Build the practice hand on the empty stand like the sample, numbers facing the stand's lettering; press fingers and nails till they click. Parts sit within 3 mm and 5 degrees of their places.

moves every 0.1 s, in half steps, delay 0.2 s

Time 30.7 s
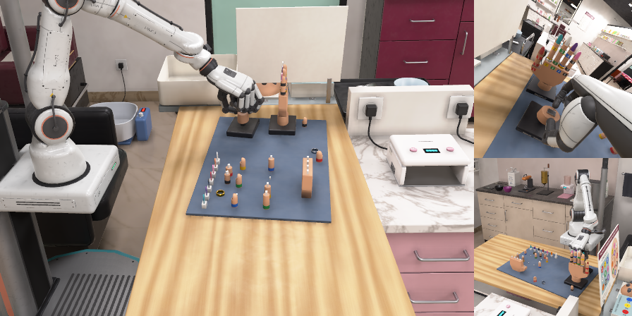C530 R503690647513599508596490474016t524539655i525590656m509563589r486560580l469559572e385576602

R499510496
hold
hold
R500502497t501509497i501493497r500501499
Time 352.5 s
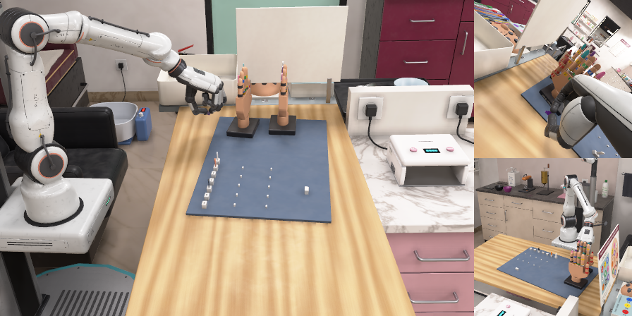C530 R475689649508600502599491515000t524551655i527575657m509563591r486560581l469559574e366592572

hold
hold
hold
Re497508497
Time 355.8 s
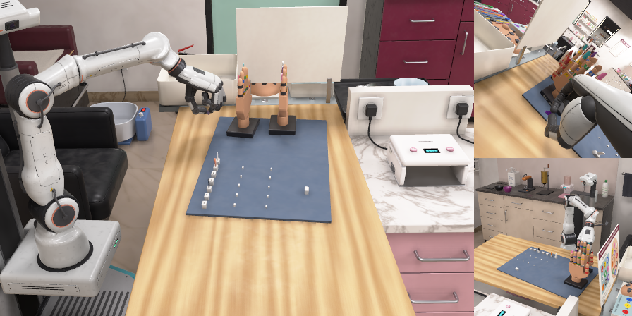C530 R475689650509600501598491515000t524551655i527575657m509563591r486560581l469559574e361634569

R501472501483488496500
R505464503476482494500
R508456503468476491500
R511452503461472487500
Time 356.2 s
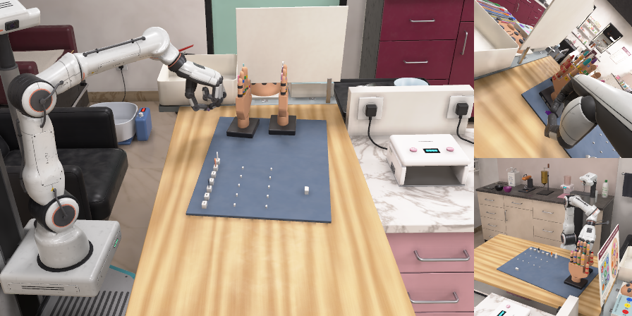C530 R476685650511599493597491523000t524551655i527575657m509563591r486560581l469559574e363634570

R512452505458468484500
R515452505457466479500
R517456501457466476500
R516460499459466472500
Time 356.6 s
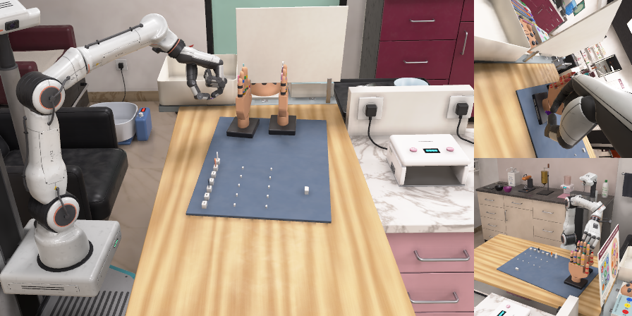C530 R479674650525591468589492546000t524551655i527575657m509563591r486560581l469559574e367635575

R516464499463466468500
R517464498465464467500
R517464495467464463500
R520466493470466460500
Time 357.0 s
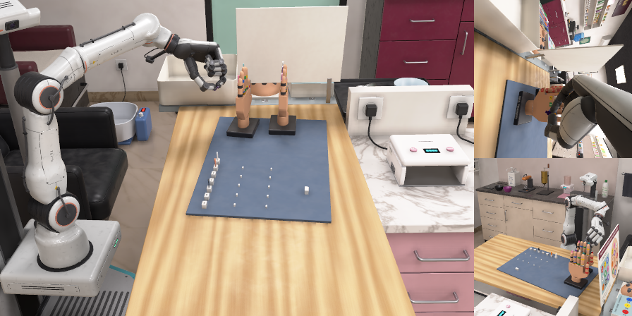C530 R485665650553570453572492569000t524551655i527575657m509563591r486560581l469559574e366635574

R522468491474466459500
R526468490477464459500
R528470489481466458500
R528472489485470460500
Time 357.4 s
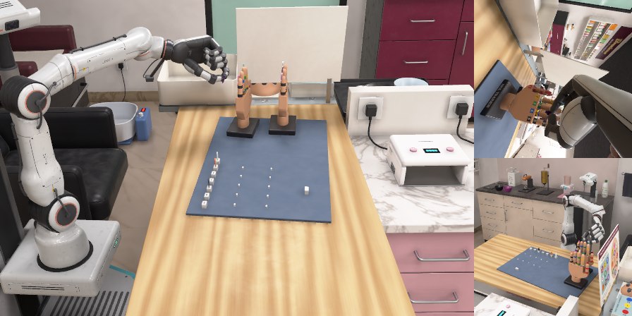C530 R491656649582539458549493587000t524551655i527575657m509563591r486560581l469559574e359634566

R522480491489474467500
R519484491493480474500
R512490492494486481500
R507498493496490487500
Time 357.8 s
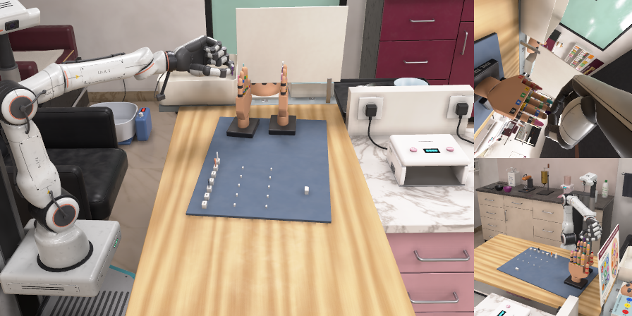C530 R497649648596511474527493596000t524551655i527575657m509563591r486560581l469559574e353635560

R504500496499494493500
hold
hold
hold
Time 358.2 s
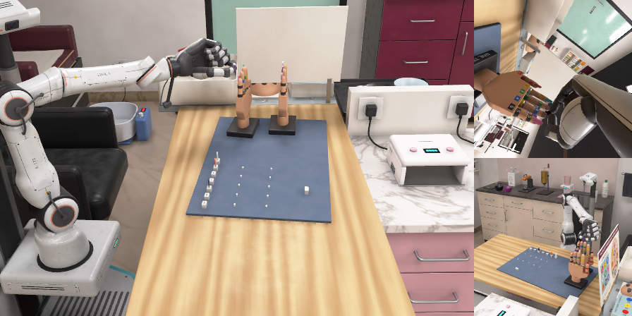C530 R499648648598503480520494598000t524551655i527575657m509563591r486560581l469559574e351635559

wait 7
R502500496499500493500
R503502495498500486500t501505498i500497499
R506504495498500486500
R507502496496500487500
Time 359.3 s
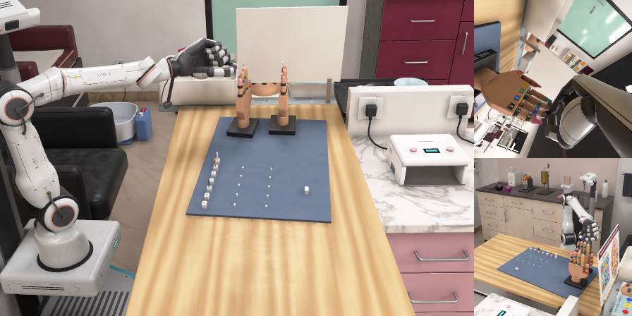C530 R499648648598501480520494598000t524551655i527575657m509563591r486560581l469559574e351635560

R507504496t500503499i501495497
R506502497
R504498496
hold
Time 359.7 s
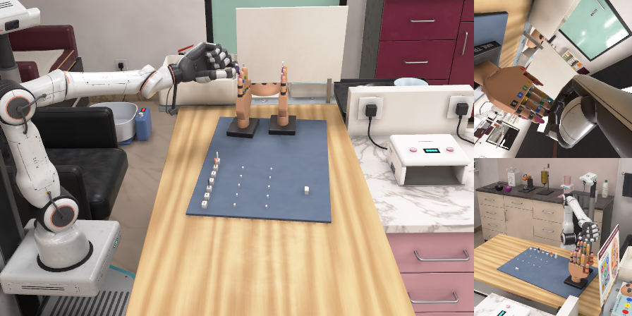C530 R501649647598493480520495598000t525553654i526576658m509563591r486560581l469559574e352635561

hold
hold
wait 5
Rt500501500i501496497m500500501
R500496497m500500502r500500501l501499501
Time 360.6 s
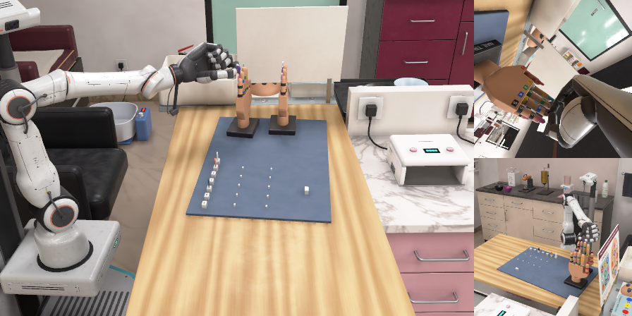C530 R501649647598493480520495598000t525553654i526576658m509563591r486560581l469559574e352635561

Rm500500503r500500502l501499502
R499496499m500500503r500499503l501499503
Ri501497497m500499503r500499503
Rt500500501i501497498m500499503l500499502
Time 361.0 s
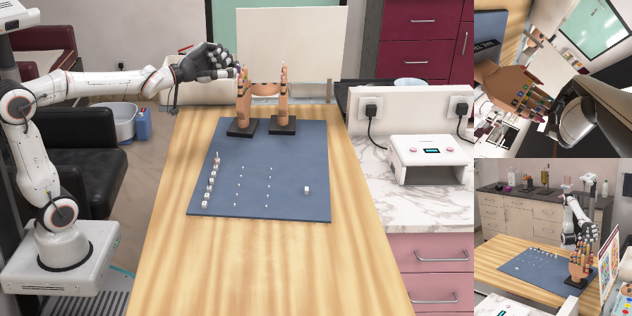C530 R501649647598493480520495598000t525553654i526576658m509563594r486559583l470558576e352635561

Rr500500502
Ri500497498m500500502l500499502
Rr500500502
R492498500t500501499m500500502l501500501
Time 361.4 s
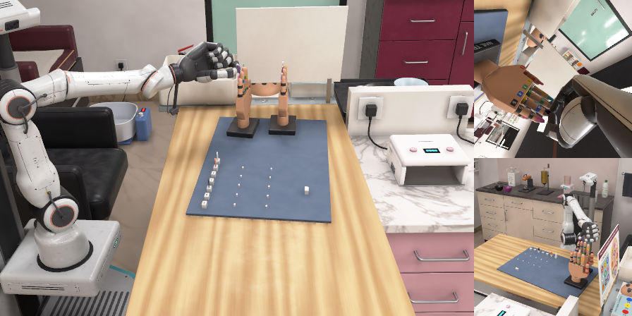C530 R501648647598493480520495598000t525552655i527575658m509562597r486559586l469557578e352635561

R486494502
R483482502501504501500
R484472501501508507500
R485466498504512513500
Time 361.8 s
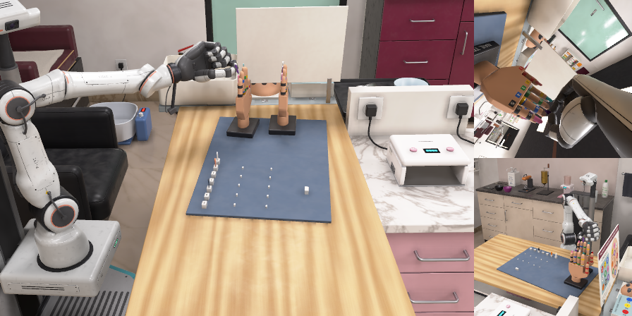C530 R499648647598493480520495598000t525552654i526575657m510562599r486558588l470557579e352635560

R485466495505512514500
R483468493505514517500
R474480489507518523500
R461496484510524529500
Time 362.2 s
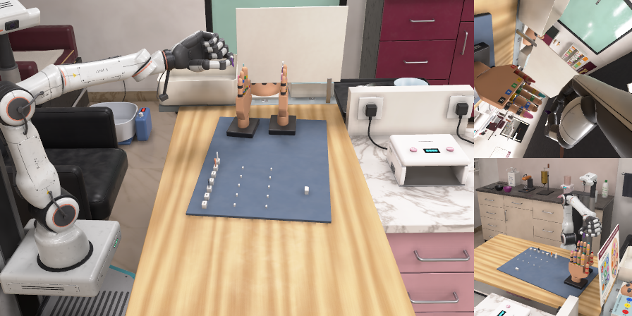C530 R496641647596501471529494596000t525552654i526575657m510562599r486558588l470557579e352635559

R453514478514530533500
R453530475518534538500
R458544474522538539500
R465548473525540540500
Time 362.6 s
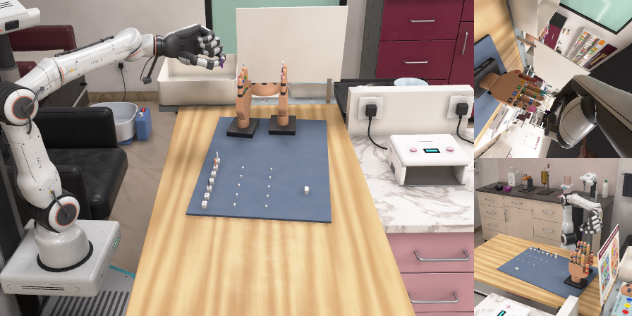C530 R487642643586525455547494588000t525552654i526575657m510562599r486558588l470557579e354635559

R473552470528540537500
R478554469529540536500
R485556468531540531500
R491558466534540529500
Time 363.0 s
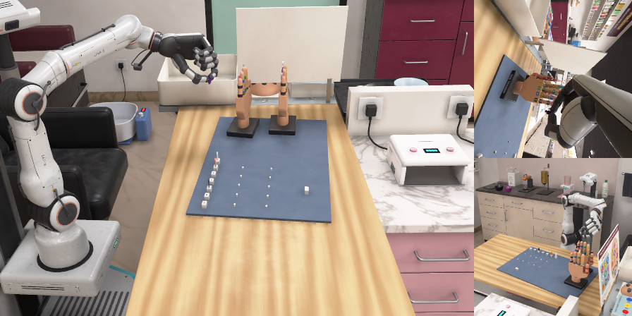C530 R478655636560556443571495570000t525552654i526575657m510562599r486558588l470557579e358634564

R499562463537538526500
R506562462538538525500
R515564463540538521500
R522568462540538518500
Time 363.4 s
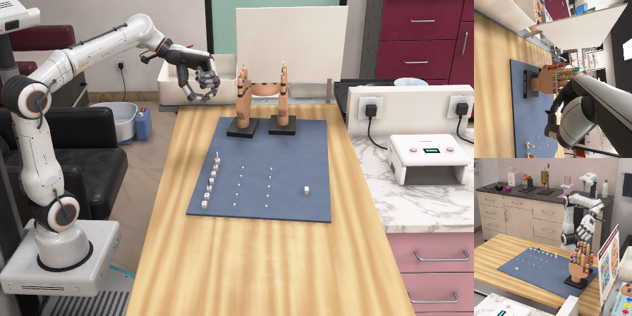C530 R475669629530580448589497546000t525552654i526575657m510562599r486558588l470557579e360634567

R533568459542536514500
R546568459542536511500
R556560461541534506500
R561552466535530503500
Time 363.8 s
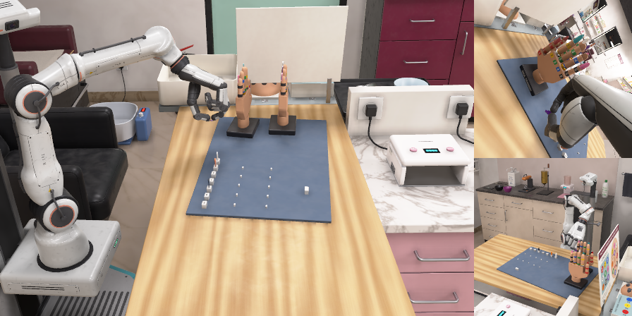C530 R480685623506596472598499519000t525552654i526575657m510562599r486558588l470557579e361634568

R557538473527524500500
R549528480519518497500
R535516488512510495500
R520510493507506496500
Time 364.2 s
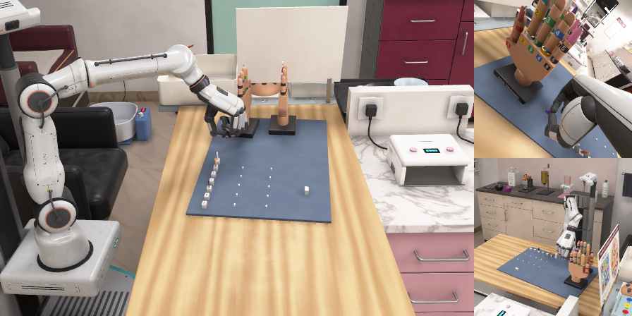C530 R492696617499600496600501497000t525552654i526575657m510562599r486558588l470557579e365634570

R509502495
hold
R500498500
hold
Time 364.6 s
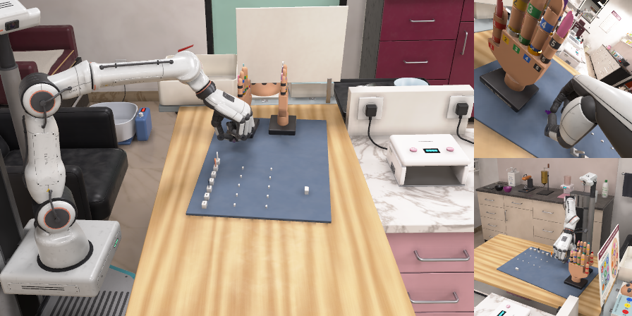C530 R496699616500600500600500493000t525552654i526575657m510562599r486558588l470557579e367635571

hold
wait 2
R497490494497500500500
R496482487
R493474474492502500500
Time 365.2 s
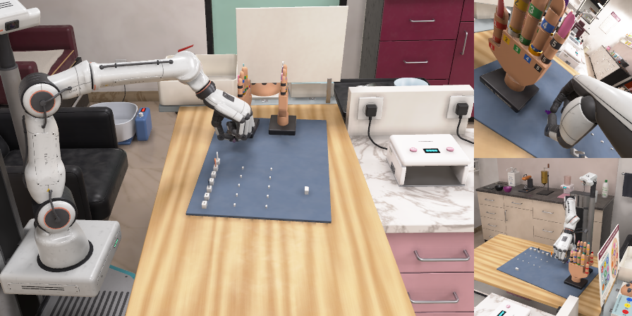C530 R497699616501600500600499493000t525552654i526575657m510562599r486558588l470557579e367635571

R488472457486502499500
R482470438483502499500
R480472421479502500500
R478476410473502500500
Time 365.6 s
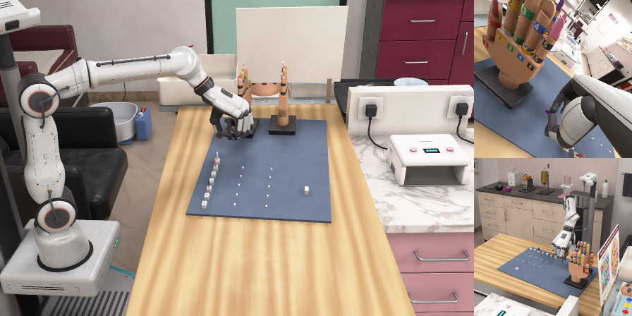C530 R495694611501600494600498492000t525552654i526575657m510562599r486558588l470557579e366634570

R476482401470502500500
R474484402469504498500
R476488401469504498500
R474492399467504500500
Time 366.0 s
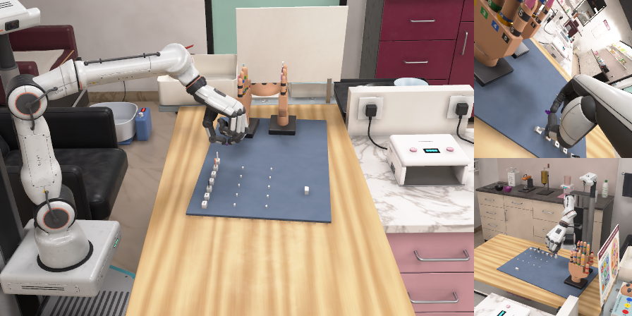C530 R491689591502597476600496492000t525552654i526575657m510562599r486558588l470557579e359634567

R474494399467504500500
R476498401466504498500
R476502398466504498500
R476506398467504500500
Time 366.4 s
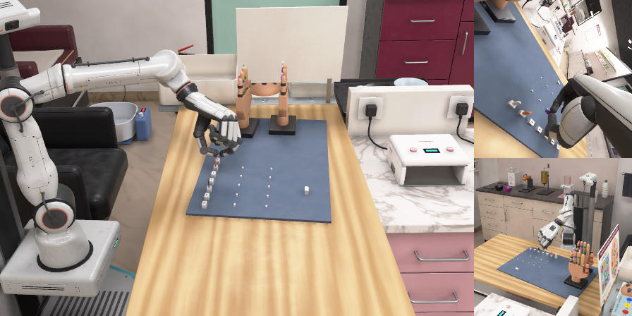C530 R485686568502589455599493490000t525552654i526575657m510562599r486558588l470557579e351635565

R476510398469504501500
R475518404470502500500
R479522414473502500500
R483528430479502500500
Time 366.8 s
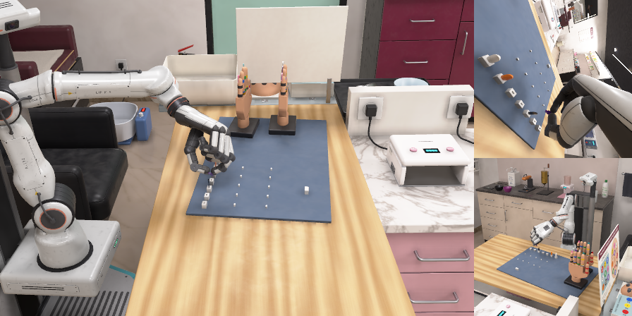C530 R480687546501577436599490489000t525552654i526575657m510562599r486558588l470557579e344636564

R487534450483502499500
R493530471489502499500
R498522489492500500500
hold
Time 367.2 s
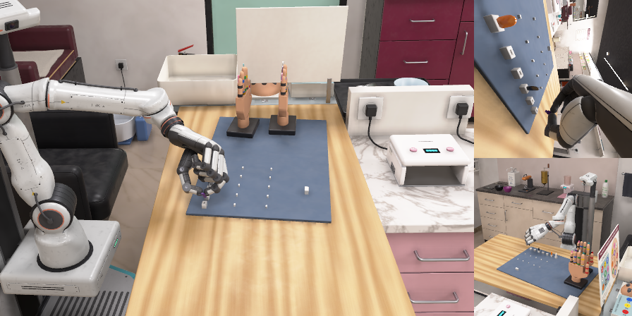C530 R476692530500566425599488490000t525552654i526575657m510562599r486558588l470557579e340637565

R499504499
hold
hold
R500500500
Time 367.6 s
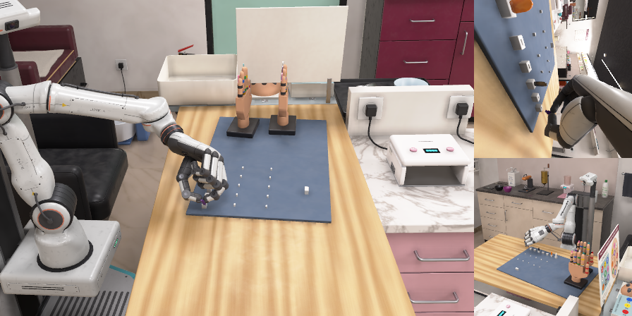C530 R475695528500564423599488490000t525552654i526575657m510562599r486558588l470557579e340637565

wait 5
R499500501
hold
hold
hold
R499508499
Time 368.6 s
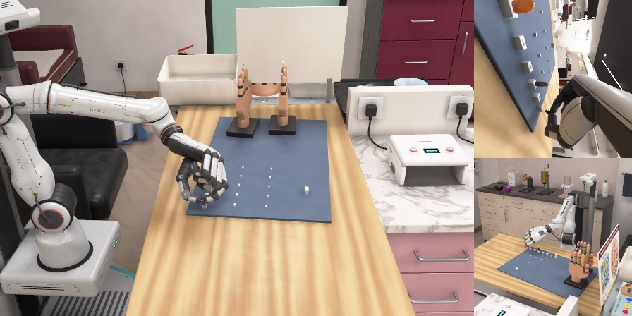C530 R475695528500564423599488490000t525552654i526575657m510562599r486558588l470557579e340637565

R499514499
R500514500
R500510503
R500506503
R501502504
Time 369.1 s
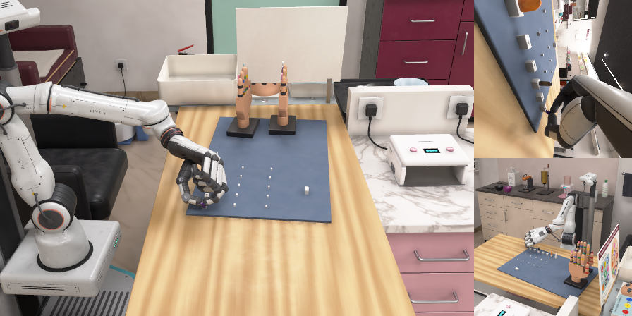C530 R475698528500564423599488490000t525552654i526575657m510562599r486558588l470557579e340637565

R501498504501500501500
R500496503506500500500
R499494501510500499500
R500494503514500498500
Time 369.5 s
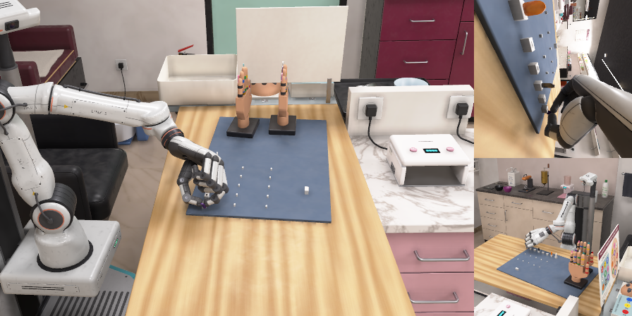C530 R475699529500564423599488490000t525552654i526575657m510562599r486558588l470557579e341636565

R500494503521500497500
R499494501526500496500
R499494501529500496500
R499494501531500496500
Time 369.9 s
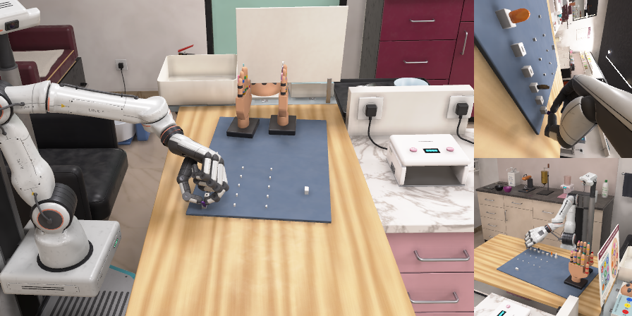C530 R475698530501572430599488489000t524552655i526575657m510562599r486558588l470557579e339637565

R500496500534500496500
R499494499533500495500
R497496497533500495500
R499496496531500496500
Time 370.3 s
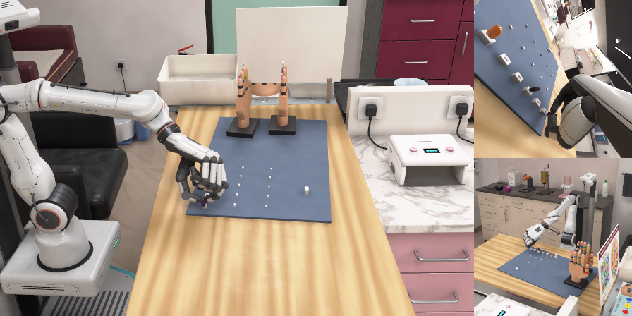C530 R476698531503586448598488486000t524550655i526576658m510562599r486558588l470557579e337637568

R500498497531500496500
R500500497527500497500
R500498497516500497500
hold
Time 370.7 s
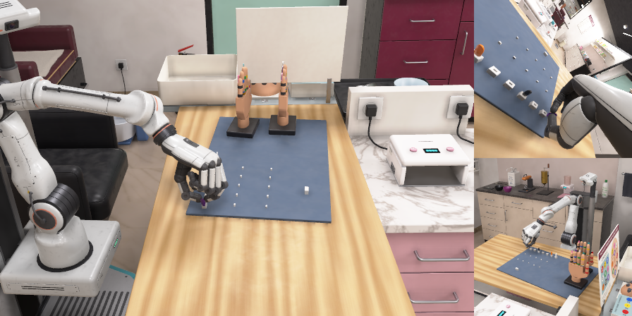C530 R476698531506595470598489483000t524550655i526576658m510562599r486558588l470557579e337638572

R499498499
R499496499
R500490500
R500486503
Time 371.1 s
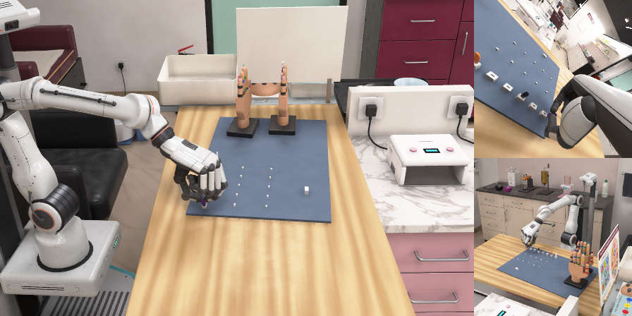C530 R476698531507597476598488482000t524550655i526576658m510562599r486558588l470557579e337638573

R500488508
R501490513
R502496514
R501500513
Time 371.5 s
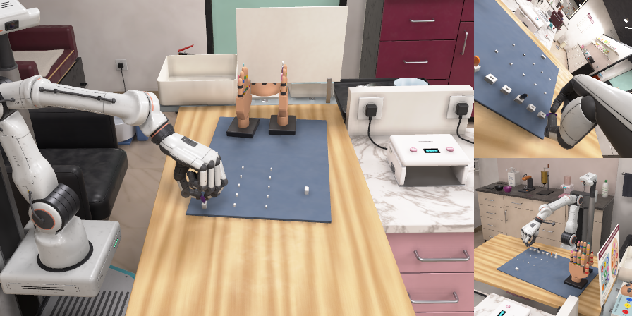C530 R476695532507597476598488482000t524550655i526576658m510562599r486558588l470557579e337638573

R501502507
hold
R500500500
hold
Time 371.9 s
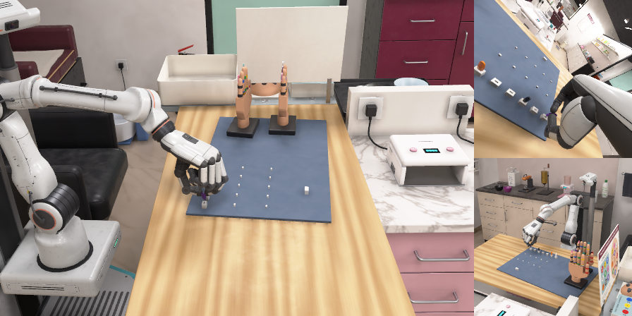C530 R476695535507597476598488482000t524550655i526576658m510562599r486558588l470557579e336638572

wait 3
R501498499497500500500t501505498i501495497
R503498497494500500500t501508497i502492496m499501498r499500498l500500499
R502498496493500501500t501511495i502490494m500500496r499501496l500501497
R500498494493500501500m500500496l501501497
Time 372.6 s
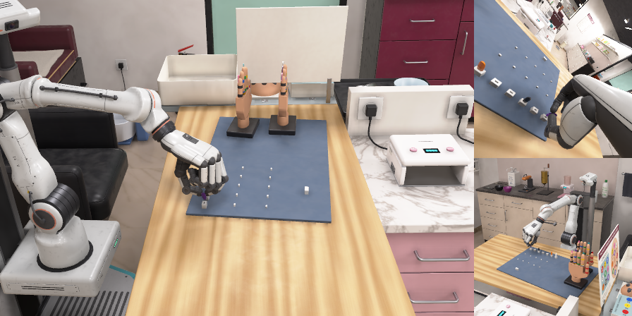C530 R476695535507597475598488482000t524550655i526576658m510562599r486558588l470557579e336638572

R502498496494500500500m500500496r500501496l501501497
R501500499496500501500t502508496i502492496m500500496r500501496l500501497
Rt502506497i501495497m500501496l500501497
Rr500501498
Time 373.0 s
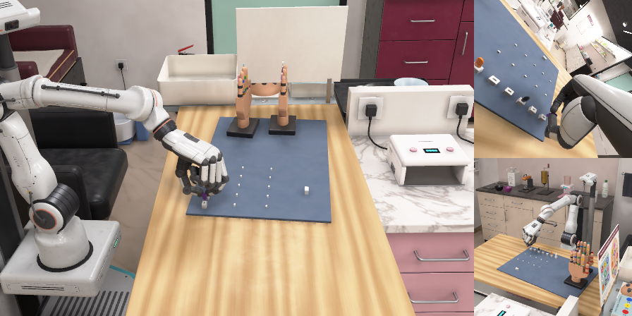C530 R477695534507595471598488483000t523550655i526576657m509562594r486559584l470558576e337638572

Rm500501499
hold
hold
R497498500500494497500t501505498i501495498m500500501
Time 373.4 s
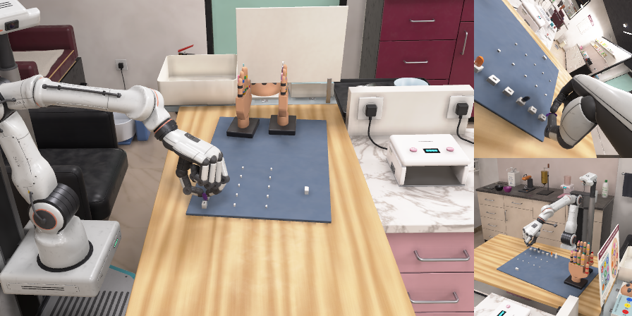C530 R477695534506595470598488483000t524550655i526576658m509563590r486560580l469559573e337637571

R497498500499484496500i501496498m500500502r500500502l501500501
R497498500497476494500m500499503r500499503l501499502
R497500500497472494500l501499503
R497498500499474493500m500500502
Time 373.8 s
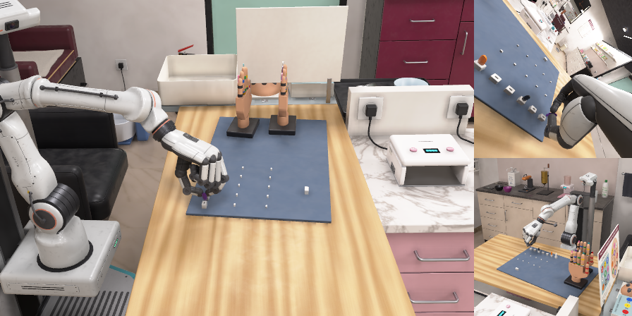C530 R477694534509595470598487488000t524550655i526576658m509563591r486560581l469559573e335638572

hold
Ri501495498
Rm500500499l500500499
hold
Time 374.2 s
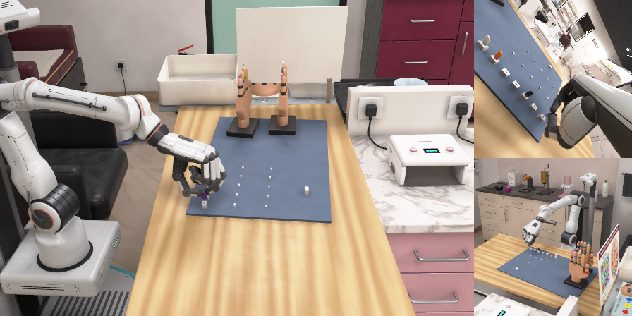C530 R477694534518594470598483505000t524550655i527576658m509563594r486559584l470558576e333639575

hold
B500501500
R499500496 B500503500
R499500490 B500505500
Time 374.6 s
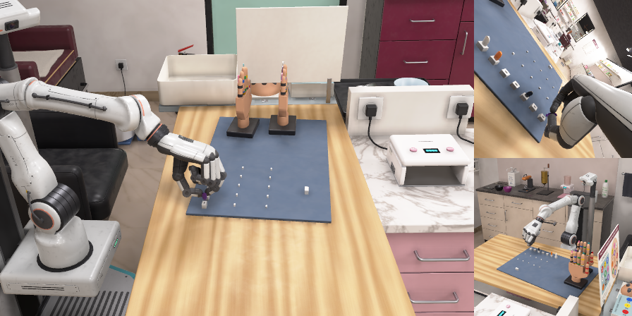C530 R477694534518594471598483505000t524550655i527576658m509563593r486559583l469558575e333639575

R501498486 B499507500
R501498483 B499509500
R500500479 B499511500
R501500475 B499512500
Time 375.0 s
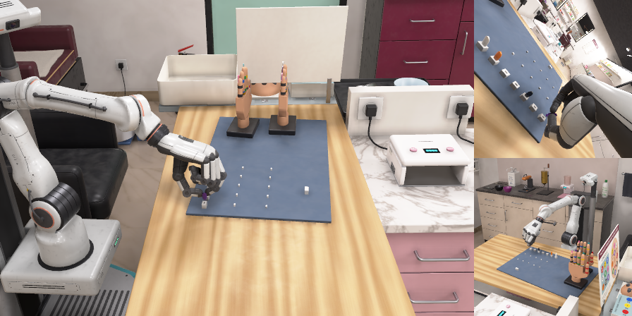C530 R477694533518594471598483504000t524550655i527576658m509563593r486559583l469558575e334639578

R502500472 B499514500
R500500470 B498515500
R500498470 B498515500
R499498469 B499515500
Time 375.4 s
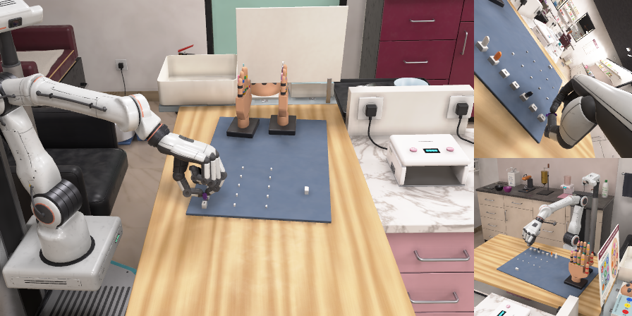C530 R477694533518594471598483504000t524550655i527576658m509563593r486559583l469558575e336638584

R500500470 B499515499
R502500472 B499515499
R500498473 B499514500
R500500476 B499512500
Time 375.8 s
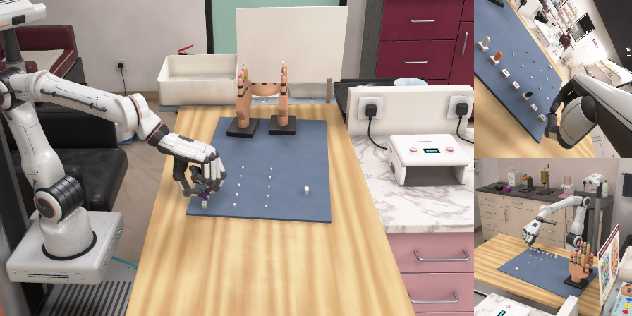C530 R477694533518594471598483504000t524550655i527576658m509563593r486559583l469558575e339637591

R501500477 B499510500
R500498482 B499508500
R499500487 B499507500
R499500493 B499505500
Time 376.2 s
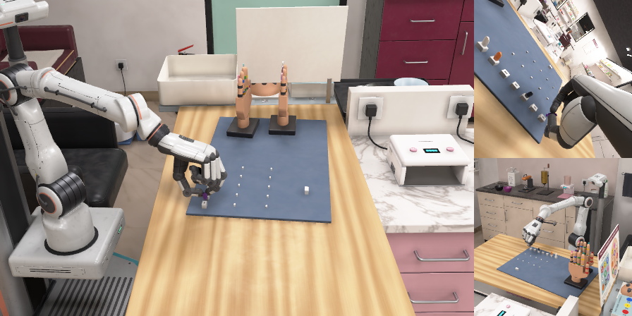C530 R477694533518594471598483504000t524550655i527576658m509563593r486559583l469558575e342637597

R500500497
hold
R500500497500498500500
hold
